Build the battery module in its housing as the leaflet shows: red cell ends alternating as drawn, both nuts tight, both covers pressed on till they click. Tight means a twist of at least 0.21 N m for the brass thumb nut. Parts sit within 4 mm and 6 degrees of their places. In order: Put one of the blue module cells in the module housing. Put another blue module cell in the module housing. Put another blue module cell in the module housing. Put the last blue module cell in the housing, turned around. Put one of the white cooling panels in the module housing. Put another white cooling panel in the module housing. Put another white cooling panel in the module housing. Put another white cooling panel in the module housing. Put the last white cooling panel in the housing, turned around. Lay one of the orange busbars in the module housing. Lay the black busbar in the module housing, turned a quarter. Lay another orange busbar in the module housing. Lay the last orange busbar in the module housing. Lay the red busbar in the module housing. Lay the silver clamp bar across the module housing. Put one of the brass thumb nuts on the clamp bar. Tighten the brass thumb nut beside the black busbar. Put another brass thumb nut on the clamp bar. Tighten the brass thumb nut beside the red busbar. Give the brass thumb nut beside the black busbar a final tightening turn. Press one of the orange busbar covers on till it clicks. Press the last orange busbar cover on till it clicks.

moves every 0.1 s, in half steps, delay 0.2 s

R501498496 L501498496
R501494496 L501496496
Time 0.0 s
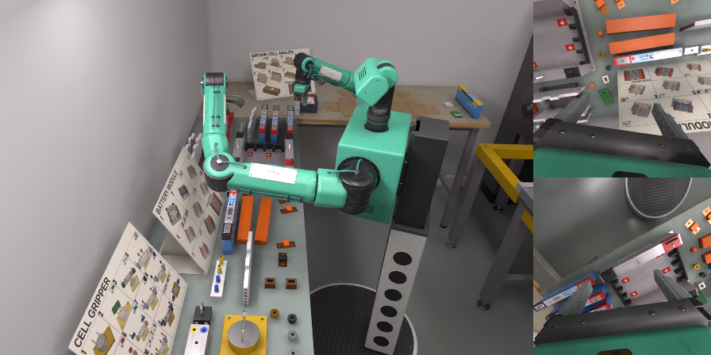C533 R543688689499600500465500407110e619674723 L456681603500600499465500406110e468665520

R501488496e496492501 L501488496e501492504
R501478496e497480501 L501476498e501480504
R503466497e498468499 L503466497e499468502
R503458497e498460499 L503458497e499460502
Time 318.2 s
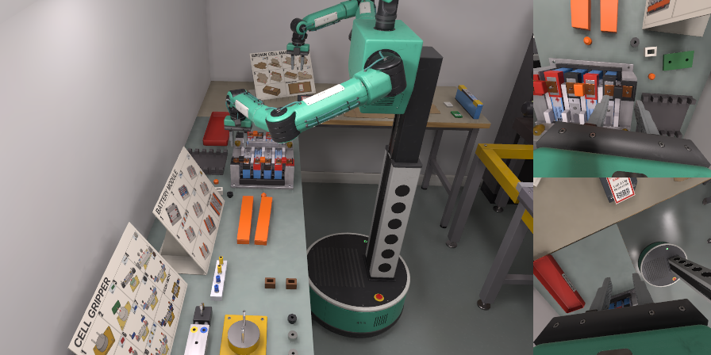C533 R544674788500600500597500475037e629599819 L474714640499600499401499513045e519647559

L513514370501494498505e547484408
L513516370e554488413
L513514370500496500500e559490416
L514514374500496500500e561490423
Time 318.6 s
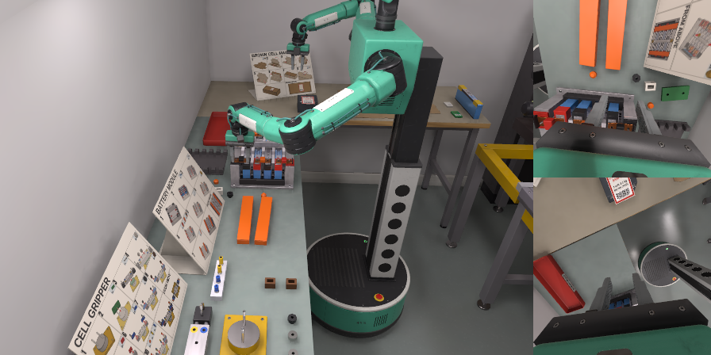C533 R544674788500600500597500475037e629599819 L477717612500600500400500509050e530644538

L513514372500494500504e561486430
L513518370e564488435
L514524376500496500500e558488445
L511534384500496500500
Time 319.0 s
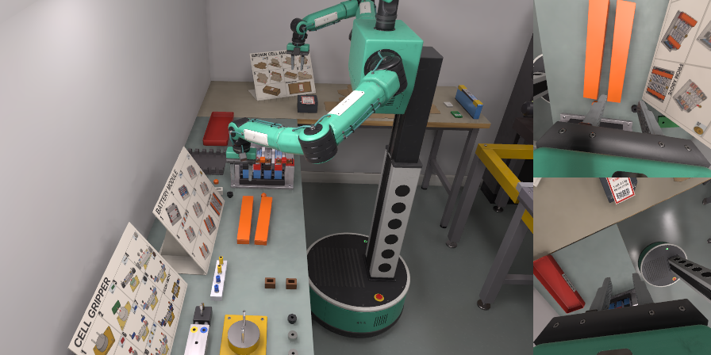C533 R544674788500600500597500475037e629599819 L480721585500600500400500506054e544642523

L510544398500496500503
L510550425500496500500
L507548454
L503538478
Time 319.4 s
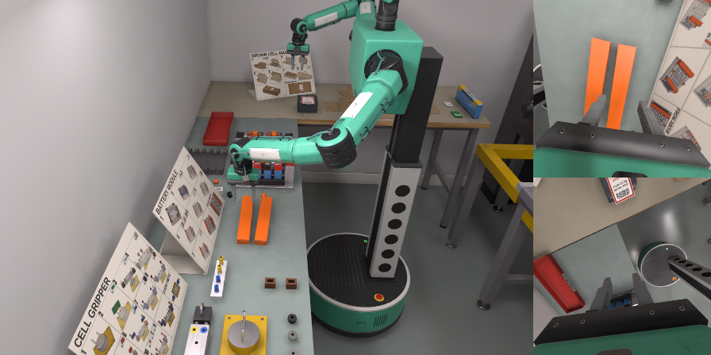C533 R544674787500600500597500475037e629600819 L482728566500600500400500503057e553641516

L503524492
L503510499
hold
hold
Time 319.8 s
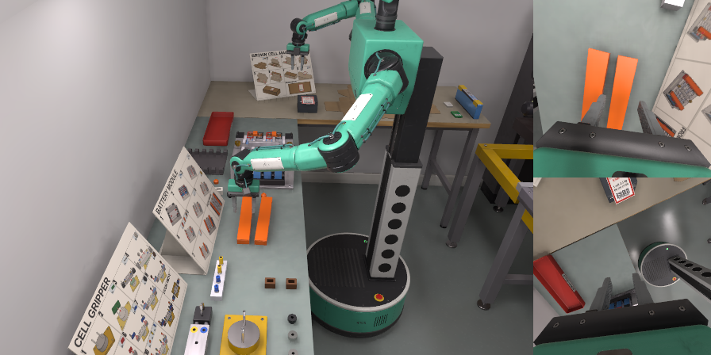C533 R544674788500600500597500475037e629600819 L483736561500600500400500503057e555644516

L501526498
L501556498
L503572497
L501570498e487526521
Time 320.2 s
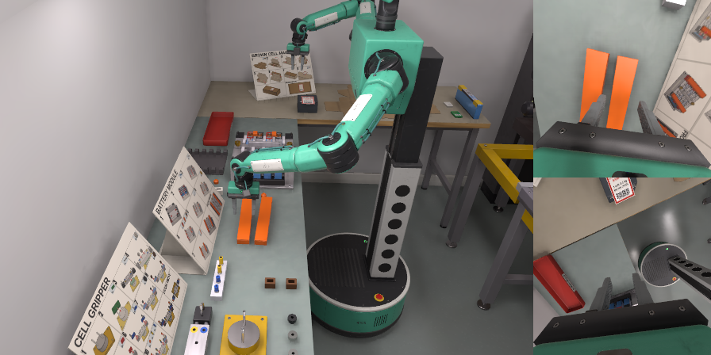C533 R544674787500600500597500475037e629600819 L482740561500600500400500502057e554644516

L501558498
L503544499
L503532499
L502524501
